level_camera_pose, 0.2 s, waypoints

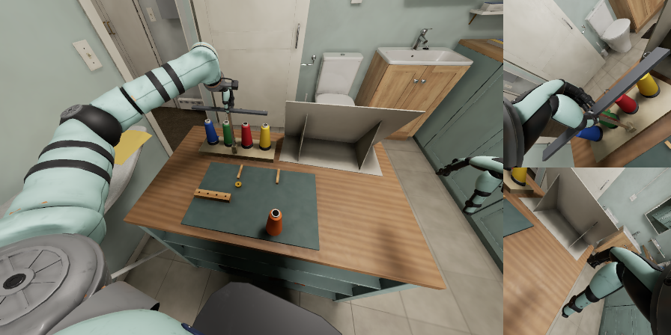R 424 324 207, 0 100 0, 21 0 98, 81, tips 13 -10 103, 18 89 104, 3 90 105. L -99 312 575, -1 100 -1, -18 -1 -98, 14, tips 13 -26 104, 21 -52 106, 6 -52 105. Base. Camera 557, -4 74 67, 100 5 0
R606581302500600500521500598081t500500500i500500500m500500500 L475578394499600499482499402014t500500500i500500500m500500500 B500500500

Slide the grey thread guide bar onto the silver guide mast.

R606581301499600500522500598081 L475579394501600500485500401000t501489497i498506498m500504499 B501500500
